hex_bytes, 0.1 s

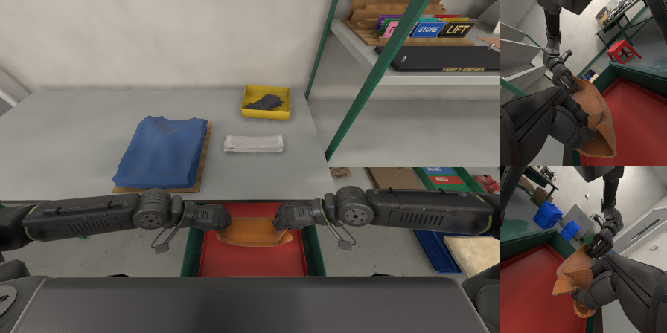R 90 500 139, -27 96 3, -96 -27 -1, 5, tips 16 28 104, 18 46 107, 7 44 106, -11 40 102, -23 40 91. L -73 501 133, 28 96 4, -96 28 1, 2, tips 11 -20 104, 17 -34 102, 3 -36 104, -11 -38 102, -24 -40 92. Base. Head 0 54. Camera 684, 0 81 58, 100 0 0

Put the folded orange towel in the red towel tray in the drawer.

8647EC852800800800FFF80080080080080080080080080080080080080080080086681985E800800800FFF800800800800800800800800800800800800800800800800800800800800
